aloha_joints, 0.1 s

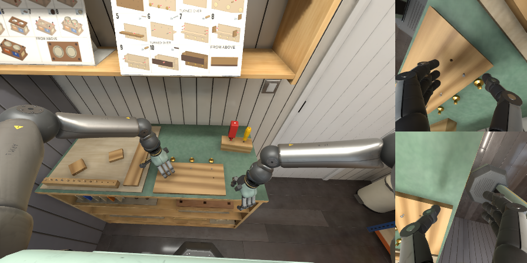R joints 83 45 -121 115 -51 -16 -48, 390 -182 926, -1 14 -99, -93 -36 -5, 83, tips 0 -51 145, 23 50 147, 0 50 146, -23 50 147. L joints 86 36 -120 92 -51 -1 1, 522 198 930, 1 -13 -99, 81 59 -6, 84, tips 0 52 145, 23 -50 147, 0 -50 147, -23 -50 147. Torso joints 915. Base. Head 2 47. Camera 136 3 1641, 68 3 -73, 4 -100 0
[1.502, 0.637, -2.100, 1.607, -0.891, -0.016, 0.023, 0.66, 0.000, 0.052, 0.145, 0.023, -0.050, 0.147, 0.000, -0.050, 0.147, -0.023, -0.050, 0.147, 1.440, 0.785, -2.113, 2.015, -0.884, -0.279, -0.829, 0.66, 0.000, -0.051, 0.145, 0.023, 0.050, 0.147, 0.000, 0.050, 0.146, -0.023, 0.050, 0.147, 0.915, 0.000, 0.000, 0.000, 0.040, 0.820]

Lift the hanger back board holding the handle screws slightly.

[1.519, 0.645, -2.126, 1.622, -0.864, -0.009, -0.132, 0.67, 0.000, 0.052, 0.145, 0.023, -0.050, 0.147, 0.000, -0.050, 0.147, -0.023, -0.050, 0.147, 1.456, 0.755, -2.115, 1.986, -0.876, -0.249, -0.989, 0.66, 0.000, -0.051, 0.145, 0.023, 0.050, 0.146, 0.000, 0.050, 0.147, -0.023, 0.050, 0.147, 0.915, 0.000, 0.000, 0.000, 0.038, 0.820]
